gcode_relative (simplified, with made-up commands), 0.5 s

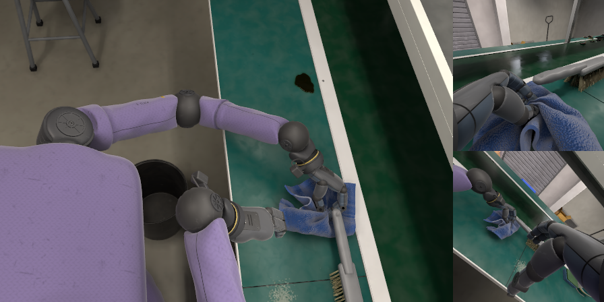R 523 -4 944, 0 0 -100, 100 0 0, 83, tips 17 -11 104, 26 92 107, 7 92 107. L 732 78 771, -11 -63 -77, -97 22 -4, 2, tips 18 -28 105, 26 -46 107, 7 -46 107. Camera 415 -280 1767, 9 48 -87, 99 -13 3

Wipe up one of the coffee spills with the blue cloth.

T1 G91 G1 X-0.1 Y-0.7 Z0.0
T2 G91 G1 X3.8 Y9.8 Z0.1 A0.0 B0.0 C0.0 S0.0
T2 M100 (index) 0.0 1.8 -0.1
